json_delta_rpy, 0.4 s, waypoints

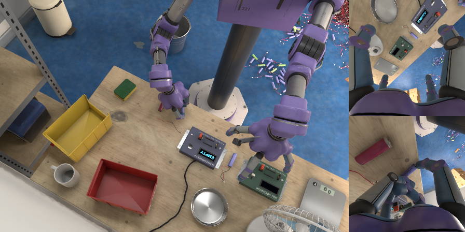R 473 -262 21, -5 39 -92, -11 91 39, 0, tips 0 18 152, 46 1 182, 0 -24 111, -35 0 179. L 737 6 325, 0 0 -100, -44 -90 0, 195, tips 0 110 179, 110 0 179, 0 -110 179, -110 0 179. Camera 1072 -272 1261, -40 -1 -91, -15 99 5

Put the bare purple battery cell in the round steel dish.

{"right": {"position": {"x": 4.4, "y": 2.0, "z": 12.5}, "rotation": {"roll": 0.1, "pitch": -0.9, "yaw": -0.1}, "thumb": {"thumb_x": 0.0, "thumb_y": 3.8, "thumb_z": -3.3}, "index": {"index_x": -3.9, "index_y": -2.9, "index_z": -0.5}, "middle": {"middle_x": 0.0, "middle_y": -2.3, "middle_z": 3.0}, "ring": {"ring_x": 8.6, "ring_y": 1.0, "ring_z": -3.5}}, "left": {"position": {"x": 0.1, "y": -0.1, "z": -0.1}}}
